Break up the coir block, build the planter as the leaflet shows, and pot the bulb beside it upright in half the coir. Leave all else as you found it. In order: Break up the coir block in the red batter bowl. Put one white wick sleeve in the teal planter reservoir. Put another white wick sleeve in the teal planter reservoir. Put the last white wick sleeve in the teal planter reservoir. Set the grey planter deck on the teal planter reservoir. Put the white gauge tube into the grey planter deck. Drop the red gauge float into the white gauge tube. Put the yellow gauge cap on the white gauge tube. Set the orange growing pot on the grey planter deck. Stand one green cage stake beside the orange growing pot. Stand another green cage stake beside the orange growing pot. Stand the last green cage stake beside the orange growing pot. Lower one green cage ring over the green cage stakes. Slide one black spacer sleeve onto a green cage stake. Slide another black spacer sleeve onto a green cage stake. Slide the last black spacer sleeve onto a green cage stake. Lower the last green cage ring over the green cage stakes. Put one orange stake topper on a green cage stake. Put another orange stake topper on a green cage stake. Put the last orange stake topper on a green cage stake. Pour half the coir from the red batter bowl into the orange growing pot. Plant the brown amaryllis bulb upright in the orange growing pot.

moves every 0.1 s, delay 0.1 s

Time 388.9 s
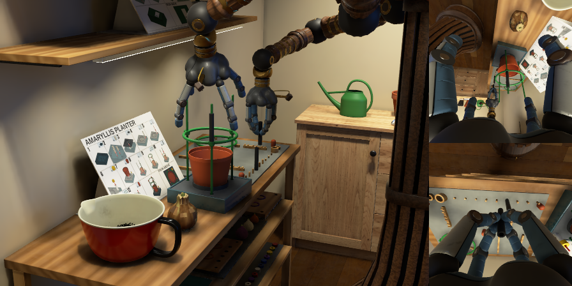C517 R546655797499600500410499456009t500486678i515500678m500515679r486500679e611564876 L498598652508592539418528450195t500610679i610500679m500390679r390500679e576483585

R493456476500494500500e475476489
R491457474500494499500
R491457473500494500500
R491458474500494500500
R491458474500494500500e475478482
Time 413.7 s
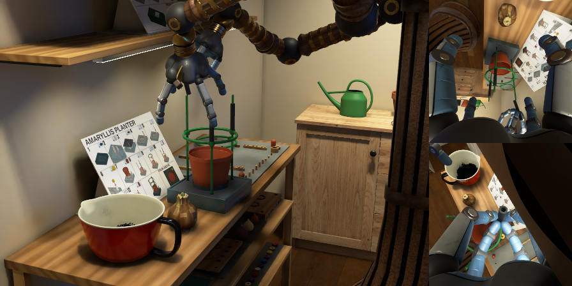C517 R478591734449577462498543590012t500480678i519504678m501512675r488500675e578581832 L484598661508592539418528450195t500610679i610500679m500390679r390500679e564493586

L503498499
hold
R502480506
R504482505 L503498501
R506483505
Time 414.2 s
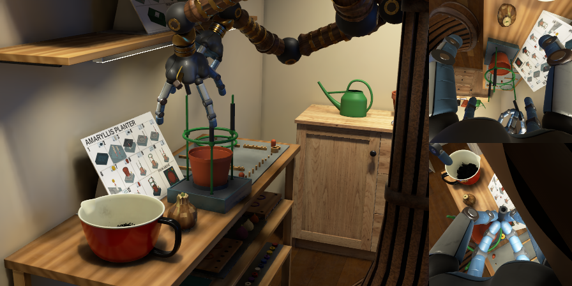C517 R478591734449577462498543590012t500480678i520504678m501512675r488500675e578581832 L484598661508592539418528450195t500610679i610500679m500390679r390500679e564493585

R507484504
hold
hold
hold
R503484504
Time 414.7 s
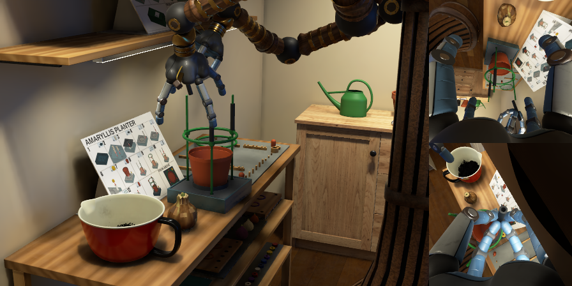C517 R479591735452579462499543590012t500480678i520504678m501512675r488500675e578580831 L484598661508592539418528450195t500610679i610500679m500390679r390500679e564493585

R504485504
R507488503e490482498
R510492501
R513496500
R512500499
R507502499
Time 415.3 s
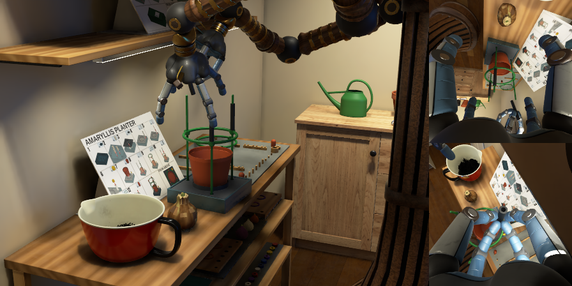C517 R482591735452579463499542591012t500480678i520504678m501512675r488500675e578580832 L484598662508592539418528450195t500610679i610500679m500390679r390500679e564493585

R502502499t500503498i495496497m499500500r500501500
hold
hold
R504499501499503504500i494496498
R506498501497505508500r501500500
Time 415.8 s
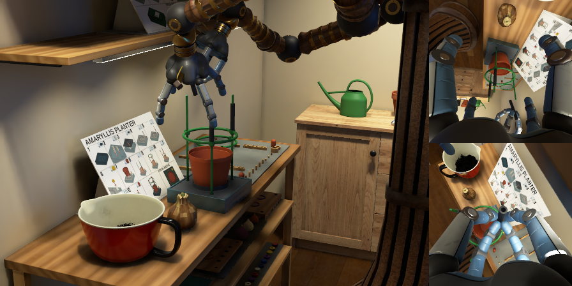C517 R483592734451581466499538592012t500480677i520504677m501512675r488500675e577579832 L484598661508592539418528450195t500610679i610500679m500390679r390500679e563494586

R507497501496506510500t500504498i493496497m500499499
R507497500496506510500
R506497499497506510500e514526496
R505497500497506510500e516532489
R503498500497505509500e515530487
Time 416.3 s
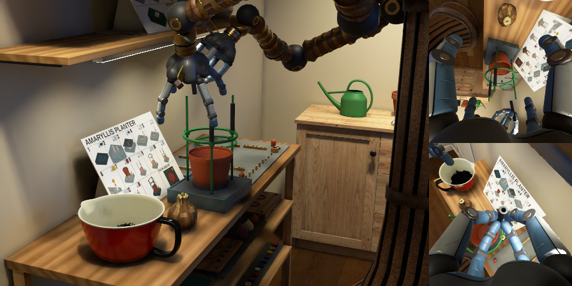C517 R485590734435569468502544590012t500480677i519504678m501512674r488499675e584590833 L484598661508592539418528450195t500610679i610500679m500390679r390500679e563494585

R500498501497504507500e511523489
R496498502498503504500e505515490
R493498503e501508490
R491499503e498501494
R491499502
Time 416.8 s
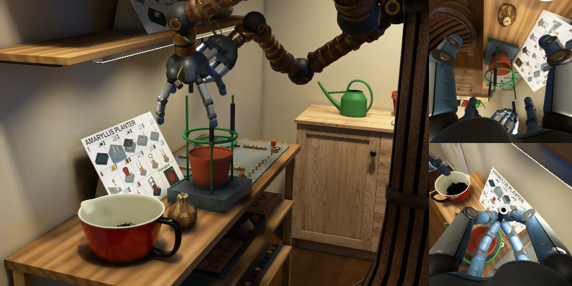C517 R483590735426560469503548587012t500480677i519504678m501512674r488499675e589601827 L484598661508592539418528450195t500610679i610500679m500390679r390500679e563494586

R495499502500500501500
hold
hold
hold
hold
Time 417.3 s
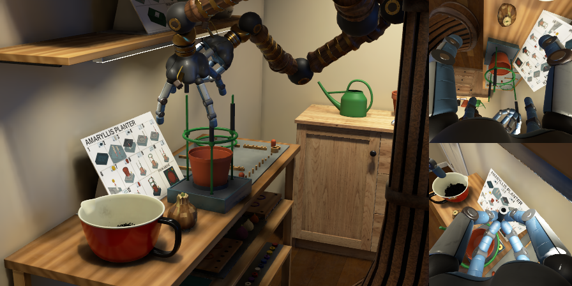C517 R480590736426560469503548588012t500480677i519504678m501512674r488499675e589601827 L484598661508592539418528450195t500610679i610500679m500390679r390500679e563494585

hold
R501499497
R502498493
R502498491
R502499493e497503489
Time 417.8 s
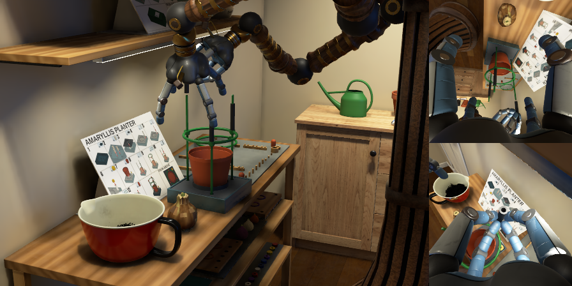C517 R480590734426560469503548588012t500480677i519504678m501512674r488499675e588601826 L484598661508592539418528450195t500610679i610500679m500390679r390500679e563494585

R502499496e499504491
Re499501495
hold
hold
R501500506502500499500
R501501509503500499500
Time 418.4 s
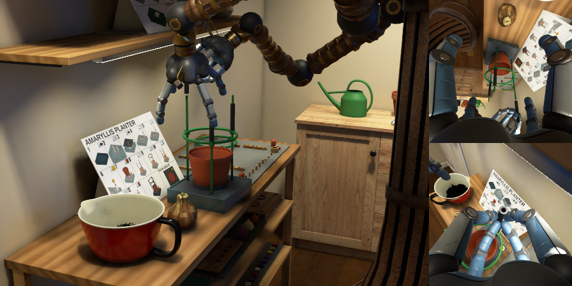C517 R480590732426560469503548588012t500480677i519504678m501512674r488499675e588602823 L484598661508592539418528450195t500610679i610500679m500390679r390500679e563494586

R501503507502500499500
R502505503
R502505501501500500500
R502504500
R502504500
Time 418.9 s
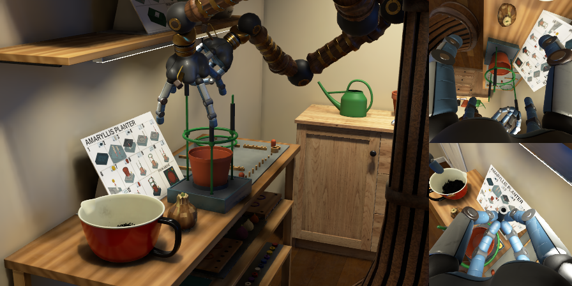C517 R479592735427562472504545589012t500480677i519504678m501512674r488499675e588602824 L484598661508592539418528450195t500610679i610500679m500390679r390500679e563494585

R502504500
R502502500
hold
hold
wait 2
R501507501500498500500
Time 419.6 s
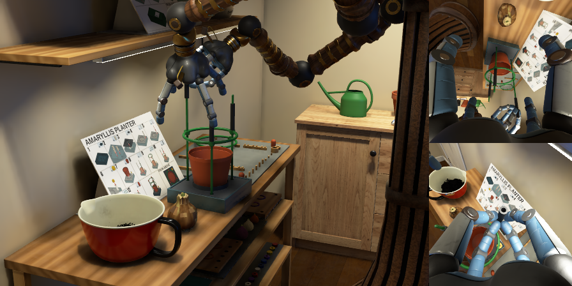C517 R479594735427562472504545589012t500480677i519504678m501512674r488499675e589603823 L484598661508592539418528450195t500610679i610500679m500390679r390500679e563494585

R501516502500495500500e507506506
R501521503499492500500e510507509
R501522504499491500500e512508508
R501523503500489500500e512507507
R500524503500488500500e510505508
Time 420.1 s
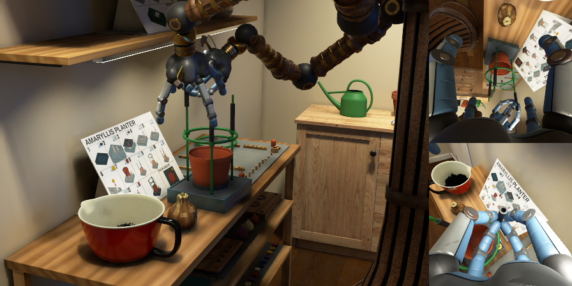C517 R479603735431562464494545589012t500480677i519504678m501512674r488499675e594607826 L484598661508592539418528450195t500610679i610500679m500390679r390500679e563494586

R500525503500490500500e509505506
R501526502500492500500e508506503
R501526501e508508500
R502524501e508509497
R503519500e506508497
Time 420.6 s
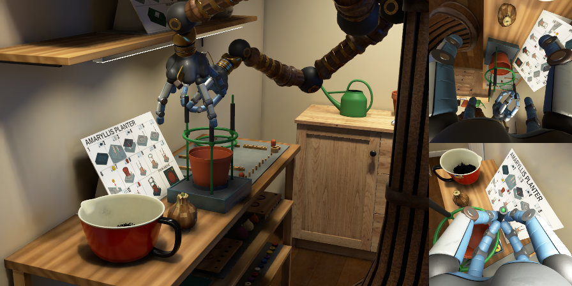C517 R479618736437562453480545587012t500480677i519504678m501512674r488499675e600611829 L484598661508592539418528450195t500610679i610500679m500390679r390500679e563494585

R502512500
hold
R501501501
R501501501500500500500
hold
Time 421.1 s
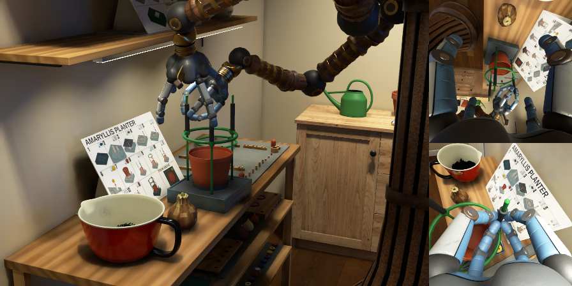C517 R479624735437562453480545587012t500480677i519504678m501512674r488499675e602614828 L484598661508592539418528450195t500610679i610500679m500390679r390500679e563494586

Rt500503499i495496497
Rt500501500i498499499
Rt500499500i501500500m500501500r499500500
Ri501500500m500502500r498500500
Rt500498499i502500500m500503500r497500500
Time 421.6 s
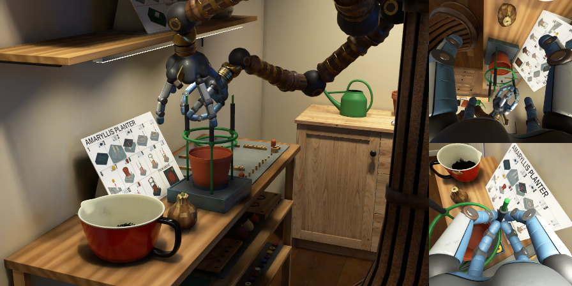C517 R479624736437562453480545587014t500478678i520504678m501512674r488499675e602614828 L484598661508592539418528450195t500610679i610500679m500390679r390500679e563494586

Rt500498499i502500500m500503500r497500500
Rt500494500i506499500m500508501r491500501
Rt500493501i507498501m499512503r488500502
Ri506497501m499512504r488501503
Rt500498501i504497501m499509503r491501503
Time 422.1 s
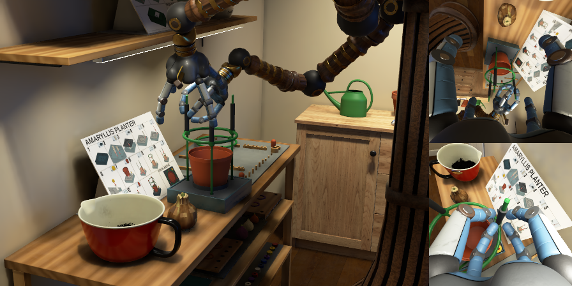C517 R479624736437562453480545587031t500472678i527503678m500522676r477499676e602614828 L484598661508592539418528450195t500610679i610500679m500390679r390500679e563494586

R504498502m500505502
R514496510m500503501
R525495518
R530494522e523509513
R528496524501498500500t500497500i503500500m500503500r497500500e522505516
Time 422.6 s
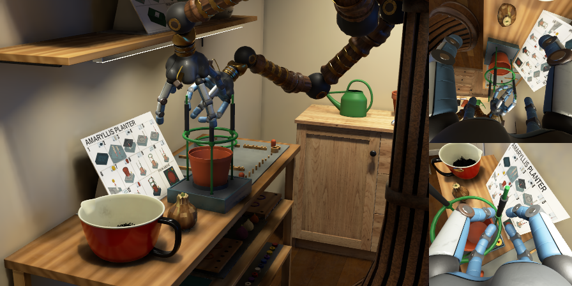C517 R486623741437562453480545587039t500471679i529500679m500529679r471500679e608617830 L484598661508592539418528450195t500610679i610500679m500390679r390500679e563494586

R520502533504491500500t500491500i509500500m500509500r491500500e516496523
R512511541508485500500t500486500i514500500m500514500r486500500e510487531
R507515548510482500500t500484500i517500500m500517500r483500500e506480535
R506515550511480500500t500483500i518500500m500518500r481500500e503476534
R507515551512480500500t500483500i519500500m500519500r481500500e500474531
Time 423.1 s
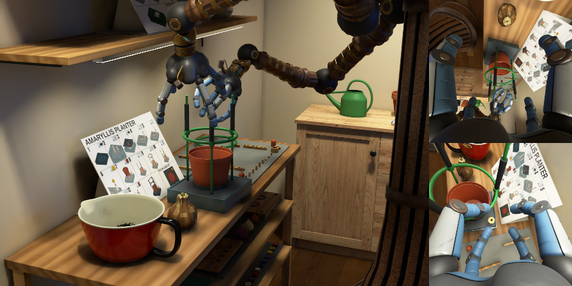C517 R494627761447567449460534585070t500454679i544500679m500544679r456500679e618615844 L484598661508592539418528450195t500610679i610500679m500390679r390500679e563494585

R507516550512480500500t500482500i519500500m500519500r481500500e498474527
R507516549511480500500t500482500i519500500m500519500r481500500e496475524
R506515549511481500500t500482500i519500500m500519500r481500500e495476520
R505515549511481500500t500483500i519500500m500519500r481500500e493476517
R505515549512481500500t500483500i518500500m500519500r482500500e491476515
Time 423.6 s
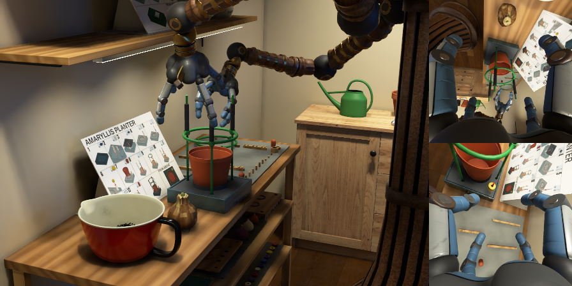C517 R498637788465578448430516570127t500426679i573500679m500573679r427500679e619603858 L484598661508592539418528450195t500610679i610500679m500390679r390500679e563494585

R505516549512481500500t500483500i518500500m500518500r482500500e490477512
R505515548511481500500t500482500i518500500m500518500r482500500e489477510
R505515548511481500500t500483500i518500500m500518500r482500500e487477508
R504516548512481500500t500484500i517500500m500517500r483500500e486479506
R503516548512481500500e486480504
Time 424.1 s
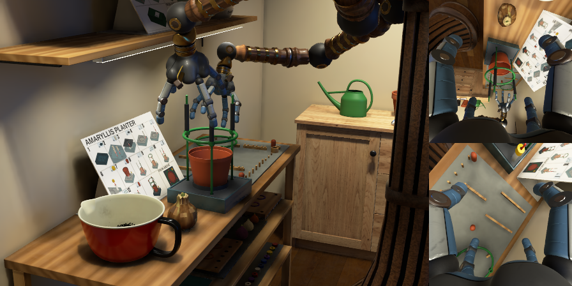C517 R500646813481587455411504544178t500401679i599500679m500599679r401500679e616591866 L484598661508592539418528450195t500610679i610500679m500390679r390500679e563494585

R503515547512481501500e486480503
R503515547512481501500i501500500m500501500r499500500
R503516547512481501500
R504518547512481500500
R503518547512481501500
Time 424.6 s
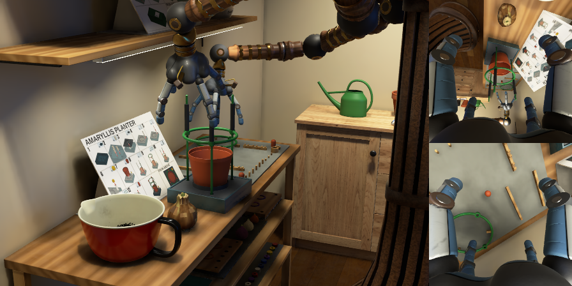C517 R501656843495596472400496504195t500391679i610500679m500610679r390500679e610581867 L484598661508592539418528450195t500610679i610500679m500390679r390500679e563494585

R502520546512481501500e487488497
R502521545512482501500e487489496
R502522544512482501500e488495493
R503523542512482501500e489498492
R502527532510486501500e490503490
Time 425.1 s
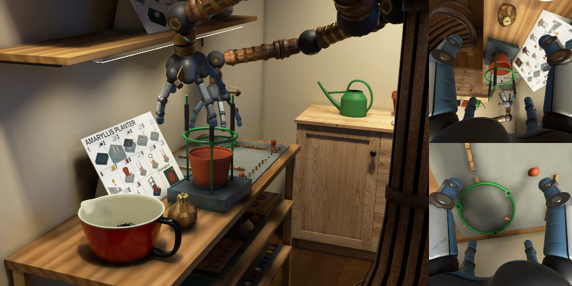C517 R502667866501599490404498471195t500391679i610500679m500610679r390500679e605576866 L484598661508592539418528450195t500610679i610500679m500390679r390500679e563494585

R501527520507491501500e490507488
R502518509e493506491
hold
R502500500
hold
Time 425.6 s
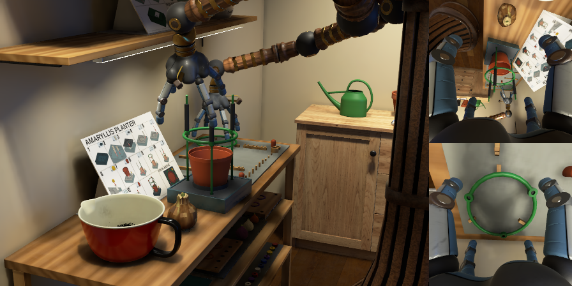C517 R502678877501600500410501457195t500391679i610500679m500610679r390500679e602578863 L484598661508592539418528450195t500610679i610500679m500390679r390500679e563494585

hold
hold
hold
hold
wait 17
R502510499500496501500
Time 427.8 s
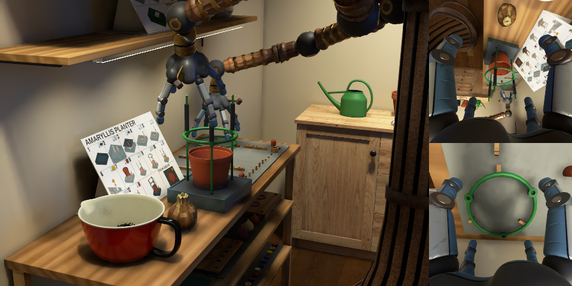C517 R503678877501600500410501457195t500391679i610500679m500610679r390500679e602578863 L484598661508592539418528450195t500610679i610500679m500390679r390500679e563494585

R502521498500493501500
R502522497500494500500
R501517499500497500500
R502513500
R502509499
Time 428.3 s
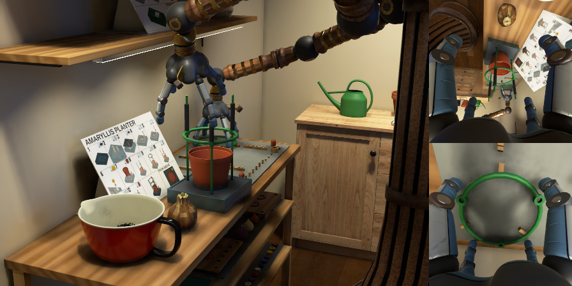C517 R502687876500600500413500450195t500391679i610500679m500610679r390500679e600582859 L484598661508592539418528450195t500610679i610500679m500390679r390500679e563494585

R502504500
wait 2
Rt500503500i497500500m500497500r503500500
Rt500505500i495500500m500495500r505500500
hold
Rt500503499i497500499m500496499r503500499
Rt500500501i498500501m500498501r502500501
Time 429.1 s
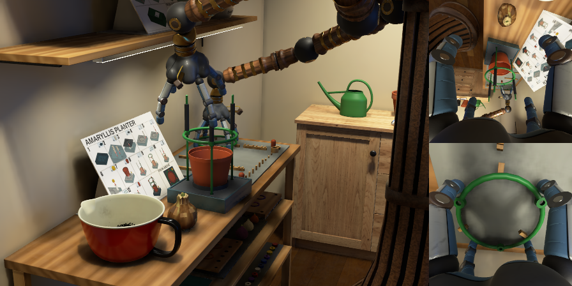C517 R503690876500600500413500450192t500394679i606500679m500606679r394500679e600584858 L484598661508592539418528450195t500610679i610500679m500390679r390500679e563494585

Rt500504502i492500503m500491503r508500503
Rt500509503i485500504m500485504r515500504
Rt500511503i484500504m500483504r517500504
hold
Rm500485504
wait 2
R502498500
R502494500
R502488500
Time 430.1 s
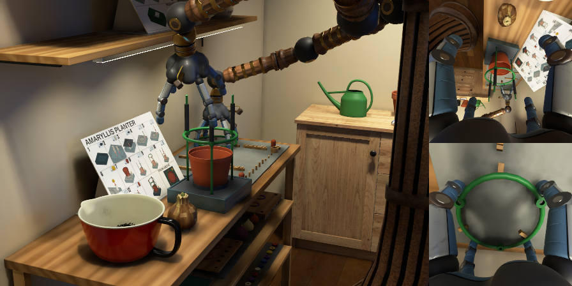C517 R503689876500600500413500450188t500396680i604500680m500604680r396500680e600583858 L484598661508592539418528450195t500610679i610500679m500390679r390500679e563494585

R502480500
R502476500e501488508
R501484500
R501494501
hold
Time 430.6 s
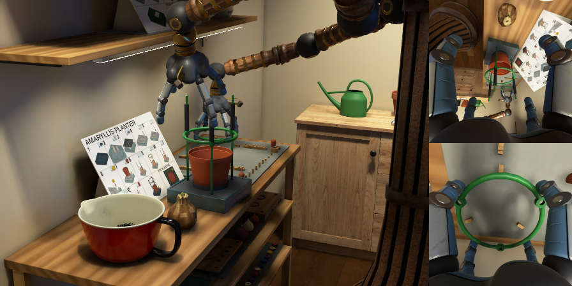C517 R503681876500600500413500450188t500396680i604500680m500604680r396500680e602579863 L484598661508592539418528450195t500610679i610500679m500390679r390500679e563494585

hold
R512489486
R522478473
R527472468500501500500e528498521
R529470465499502500500e525495519
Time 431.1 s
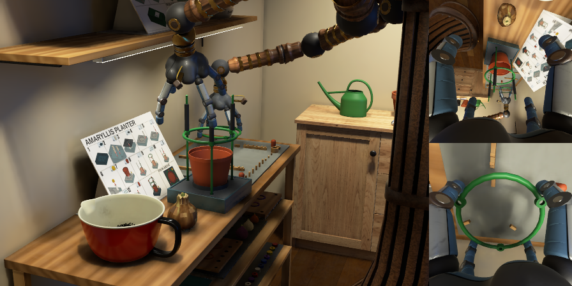C517 R508675868500600500413500450188t500396680i604500680m500603680r396500680e609580868 L484598662508592539418528450195t500610679i610500679m500390679r390500679e563494585

R530470463499502500500e522495516
R529470463499502499500i484499504e519495513
R529470463e515496510
R529470463499501499500e513497508
R529470463499502499500e511496507
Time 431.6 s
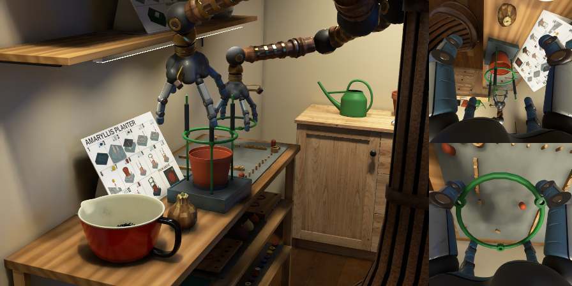C517 R524658848499600501412500453188t500395680i604500680m500603680r396500680e623577877 L484598661508592539418528450195t500610679i610500679m500390679r390500679e563494585

R530470463e509496506
R529470463499501499500e505496504
R528470463499502499500e501496502
R526470463e497495501
R523470462499501499500e492494499
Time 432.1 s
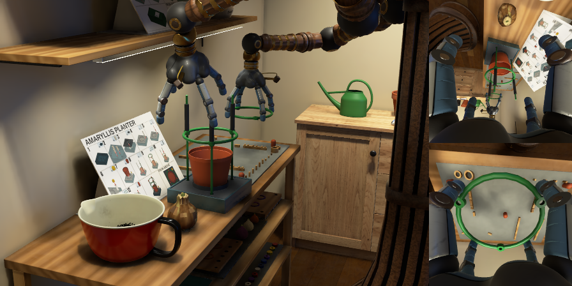C517 R539642827499600500410499456188t500395680i604500680m500603680r396500680e629575881 L484598661508592539418528450195t500610679i610500679m500390679r390500679e563494585

R519470460499502499500
R515470459
R511471459499501499500e473479495
R507471459499502499500e468471494
R504471457e464478487
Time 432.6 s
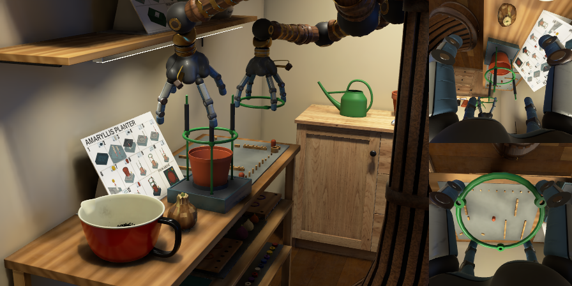C517 R547626805500600500409500459188t500395680i604500680m500603680r396500680e621569880 L484598661508592539418528450195t500610679i610500679m500390679r390500679e563494585

R500471456499501499500e461471485
R496472456e459464483
R493472455500501500500m499485503r516499503e458473476
R490472455499502500500e459483470
R488472455499502500500e461486468
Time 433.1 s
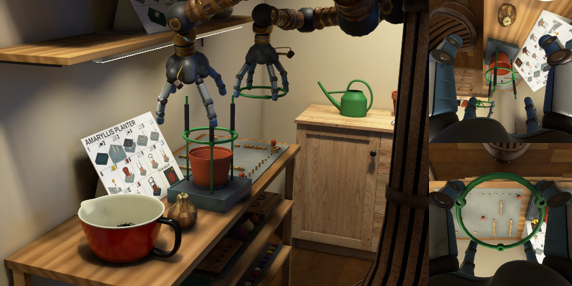C517 R544611780500600500408500462188t500395680i604500680m500603680r396499680e600554871 L484598661508592539418528450195t500610679i610500679m500390679r390500679e563494585

R485475456e463485467
R482478457499501500500
R479481459499502501500
R476486460499502501500
R472489462e472488460
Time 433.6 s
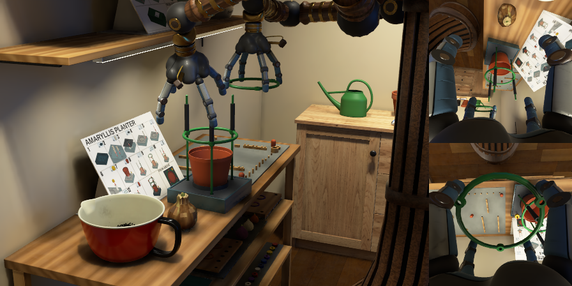C517 R535599758501600500407501465188t500395680i604500680m500603680r396499679e579546851 L484598661508592539418528450195t500610679i610500679m500390679r390500679e563494586

R469492463500501501500
R465495464500502501500
R462498466
R460500467499501501500e481494455
R458501468499502502500e483492454
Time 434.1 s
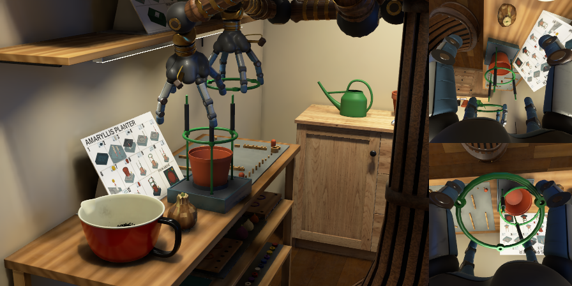C517 R514596735502600500406502467188t500395680i604500680m500603680r396499679e565541828 L484598661508592539418528450195t500610679i610500679m500390679r390500679e563494586

R462504471
R469510476500501502500
R480509485
R493505495
hold
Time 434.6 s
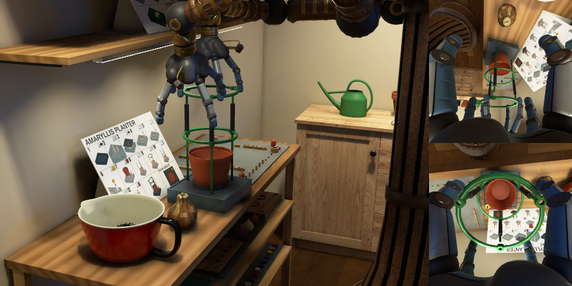C517 R497599722502600500405501470188t500395680i604500680m500603680r396499679e559540806 L484598661508592539418528450195t500610679i610500679m500390679r390500679e563494586

hold
hold
Rt500509502i485498503r516500504
R502500500
R502504500500501500500
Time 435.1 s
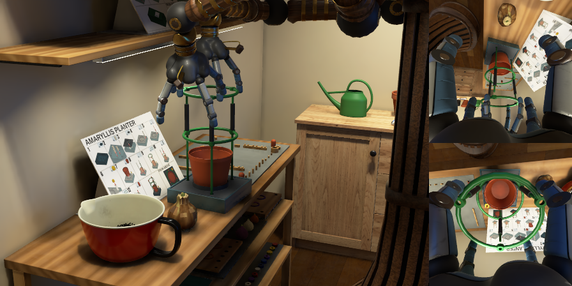C517 R497600722500600499405500469188t500395680i604499680m500603680r396499680e559540807 L484598662508592539418528450195t500610679i610500679m500390679r390500679e563494586

R502508501
R502509501m500487503
R502507501500500500500
R502506501
R502506500
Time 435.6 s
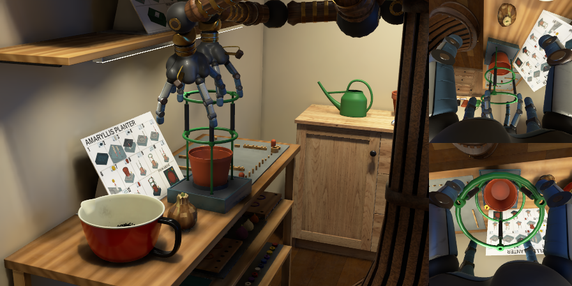C517 R497604722501600499405501470188t500395680i604499680m500603680r396499680e559543807 L484598662508592539418528450195t500610679i610500679m500390679r390500679e563494586

R502507500e499502495
R502506500e499499496
R502503500e499502495
Re499503495
hold
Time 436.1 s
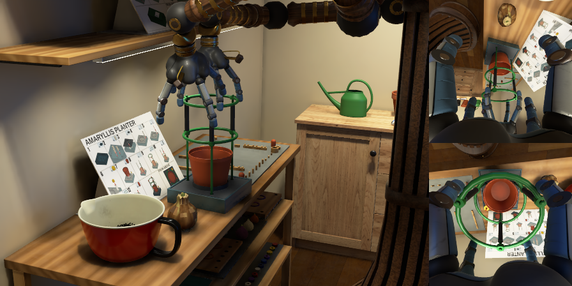C517 R497607722501600500405501470188t500395680i604499680m500603680r396499680e559544807 L484598661508592539418528450195t500610679i610500679m500390679r390500679e563494586

hold
R502504501
R502510501
R502511500
R502507500
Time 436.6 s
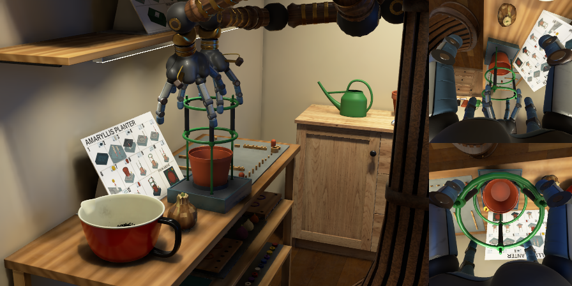C517 R497610722501600499405501470188t500395680i604499680m500603680r396499680e559545807 L484598661508592539418528450195t500610679i610500679m500390679r390500679e563494586

Ri485500503m499487503r517499504
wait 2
Rt500505501i493500502m500494502r508500502
Rt500499500i500499500m501500500r500501500
Ri501500500m500501500r499500500
Rt500498500i502500500m500501500r499500500
Rt500498500m500502500r498500500
Ri502500501m500502501r499500501
Rr499500501
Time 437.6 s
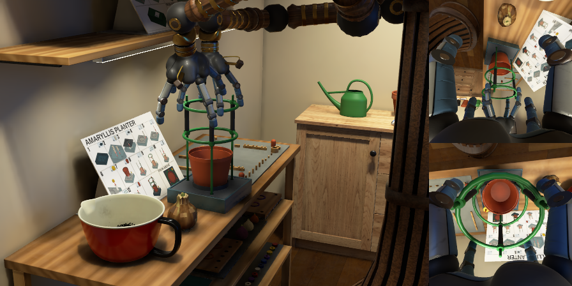C517 R497612722501600499405501470195t500391679i607499679m500606679r393499679e559547807 L484598661508592539418528450195t500610679i610500679m500390679r390500679e563494586

Rt500499500i501500500m500502500r499500500
R501491501i501501500
R501476501i501501499m500502499r499500499
R506469504t500507500i496501499m500496499r504501499e499482502
R513472511501500501500t500512499i490501499m500490499r510501499
R521480521502501503500t500511500i489500500m500489500r511500500
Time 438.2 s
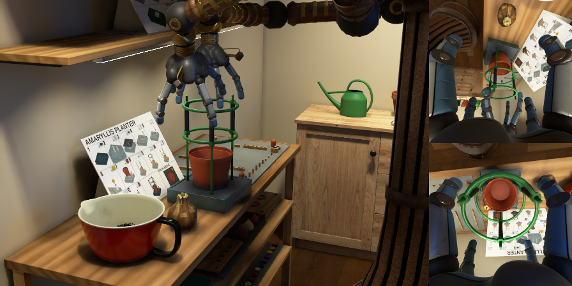C517 R497605722501600499405500470195t500390679i608500680m500608679r392499679e559542808 L484598661508592539418528450195t500610679i610500679m500390679r390500679e563494586

R531488530503501505500t500509500i489500500m500489500r512500500
R535495537504502505500t500506500i489500500m500489500r512500500e513498540
R534500539504502505500t500505500i489500500m500489500r512500500e515498540
R530505539504501505500t500505500i489500500m500489500r512500500e516501537
R526511540504501505500t500507500i489500500m500489500r512500500e517503535
